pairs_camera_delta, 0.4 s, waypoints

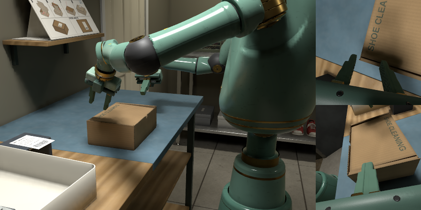R -61 -57 1422, -23 71 -67, -95 -2 31, 0. L -207 -8 1189, -26 75 61, 90 41 -13, 46. Base. Camera 487, 1 -96 -28

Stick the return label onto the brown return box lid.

R: position x=-64 y=-4 z=-8 rotation rx=+28.4 ry=-0.6 rz=-7.9 | L: position x=-50 y=+47 z=-90 rotation rx=-1.5 ry=-13.9 rz=+22.7 | base forward=+0 left=+0 turn_left=+0.0
